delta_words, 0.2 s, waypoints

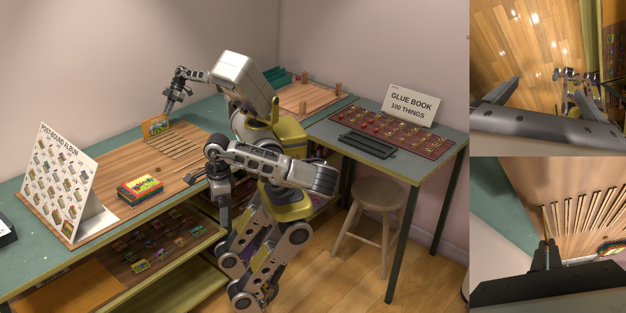R -352 1070 2100, -41 82 -41, 70 -1 -71, 6. L -54 856 1065, 0 100 0, -25 0 97, 110. Base. Camera 1185, -1 54 84, 100 1 0

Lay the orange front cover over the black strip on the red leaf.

R right 0 tipaway 0 close 6 B500500500
